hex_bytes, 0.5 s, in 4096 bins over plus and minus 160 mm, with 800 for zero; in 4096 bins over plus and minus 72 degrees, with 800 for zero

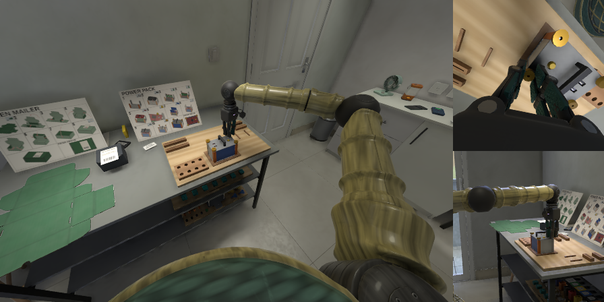R 14 493 699, -1 100 0, -66 -1 -76, 19. Camera 619, 0 67 74, 100 0 0

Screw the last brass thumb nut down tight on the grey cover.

800804804804802D81FFF
